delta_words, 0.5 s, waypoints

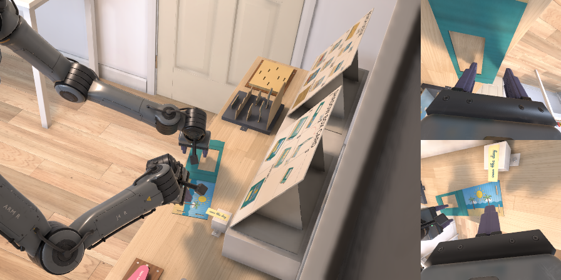R 28 1132 1015, 32 88 36, -15 42 -89, 0. L 52 1191 1277, 6 91 40, -99 0 17, 58. Base. Camera 1220, 6 66 74, 100 -9 0

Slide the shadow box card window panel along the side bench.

R right 0 L down 13 near 1 tipaway 0 close 22 B500500500
